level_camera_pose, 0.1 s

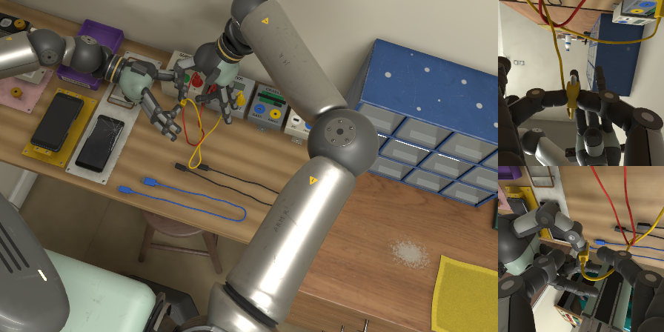R -46 921 543, -49 86 -10, 84 44 -33, 34, tips 0 -26 145, 23 103 129, 0 25 147, -23 101 131. L -58 953 531, 92 26 -30, 31 1 95, 7, tips 0 5 128, 23 -79 145, 0 -20 129, -23 -78 145. Base. Camera 1126, 8 92 37, 100 -9 0
R488730386451586490584544467034t500500500i500500500m500500500r500500500 L485738383592526470531501595007t500500500i500500500m500500500r500500500 B500500500

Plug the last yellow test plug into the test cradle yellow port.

R486733383450586489583545467025t500505500m500495500r500501499 L486738383592526470531501595000t500490493m500516492
